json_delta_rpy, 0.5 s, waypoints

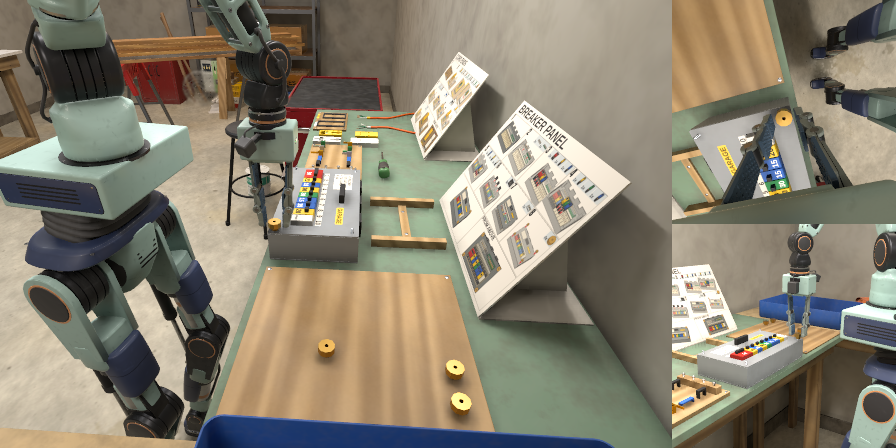R 327 46 93, -1 -1 -100, -99 -16 1, 34. Base. Camera 580 -583 486, -17 83 -53, 98 21 1

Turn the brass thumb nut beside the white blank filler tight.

{"arm": {"position": {"x": -0.3, "y": -1.0, "z": -0.2}, "rotation": {"roll": 0.3, "pitch": 0.1, "yaw": 68.3}}}
